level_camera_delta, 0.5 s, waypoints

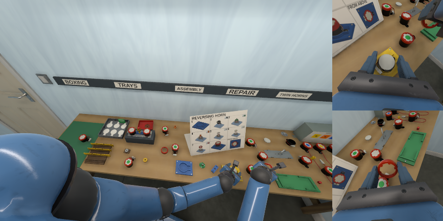R 594 738 274, 71 58 39, 48 0 -88, 52. L 423 793 286, 64 59 49, 60 0 -80, 57. Base. Head 20 44. Camera 1673, 0 70 72, 100 0 0

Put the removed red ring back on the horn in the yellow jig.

R501500500500500500491 L486466499 B500500500
